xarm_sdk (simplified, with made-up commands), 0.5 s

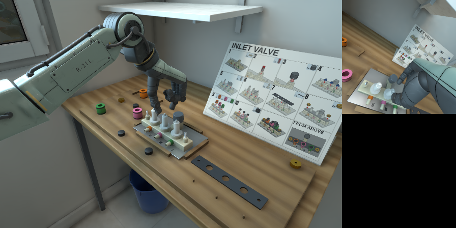R 389 -391 134, -2 4 -100, 46 -89 -5, 16, tips 19 31 149, 20 81 150, 8 52 90, -13 49 79. Base. Camera -176 -351 448, 85 -8 -52, -11 -99 -2
arm.set_servo_cartesian([388.8, -390.7, 134.1, -177.2, -0.1, 27.5])
arm.set_gripper_position(120)
arm.move_thumb(19.3, 31.1, 148.6)
arm.move_index(20.5, 80.6, 150.4)
arm.move_middle(8.0, 52.2, 89.6)
arm.move_ring(-13.2, 48.7, 79.3)
base.move(0.0, 0.0, 0.0)

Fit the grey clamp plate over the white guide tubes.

arm.set_servo_cartesian([388.8, -390.7, 137.5, -177.1, -0.1, 27.5])
arm.set_gripper_position(284)
arm.move_thumb(19.3, 13.1, 151.1)
arm.move_index(20.5, 101.3, 152.4)
arm.move_middle(6.6, 58.4, 114.7)
arm.move_ring(-13.7, 48.7, 97.8)
